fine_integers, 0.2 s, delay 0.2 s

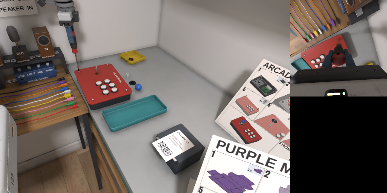R 426 494 223, 0 1 -100, 35 94 1, 31. Base. Camera 319 -346 554, 40 66 -63, 88 -48 6
42645,49388,22331,5519,30922,180,3098,0,0,0

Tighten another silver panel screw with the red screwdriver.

42687,49593,22204,18927,25080,140,2162,-21,1,-1
